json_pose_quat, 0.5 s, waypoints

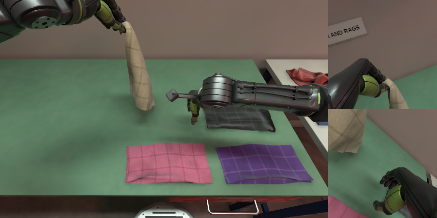R 442 -102 936, -9 1 -100, 100 1 -9, 46, tips 15 16 125, 21 77 126, 4 77 125, -12 78 122, -28 80 109. L 549 116 1206, 40 -41 -82, -90 -2 -43, 0, tips 14 -36 125, 21 -50 125, 4 -49 126, -13 -47 122, -27 -49 110. Base. Head 0 52. Camera 99 1 1403, 62 0 -79, 0 -100 0
{"right": {"position": [0.442, -0.102, 0.936], "rotation": [0.037, -0.702, -0.711, 0.029], "gripper": 0.046, "thumb": [0.015, 0.016, 0.125], "index": [0.021, 0.077, 0.126], "middle": [0.004, 0.077, 0.125], "ring": [-0.012, 0.078, 0.122], "little": [-0.028, 0.080, 0.109]}, "left": {"position": [0.549, 0.116, 1.206], "rotation": [0.005, -0.648, 0.700, -0.300], "gripper": 0.000, "thumb": [0.014, -0.036, 0.125], "index": [0.021, -0.050, 0.125], "middle": [0.004, -0.049, 0.126], "ring": [-0.013, -0.047, 0.122], "little": [-0.027, -0.049, 0.110]}, "base": [0.000, 0.000, 0.000], "head": [0.004, 0.900]}

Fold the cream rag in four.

{"right": {"thumb": [0.015, 0.015, 0.124], "ring": [-0.012, 0.077, 0.121]}, "left": {"position": [0.549, 0.116, 1.207], "thumb": [0.017, -0.056, 0.118], "index": [0.020, -0.040, 0.122], "middle": [0.005, -0.043, 0.123]}, "head": [0.003, 0.900]}
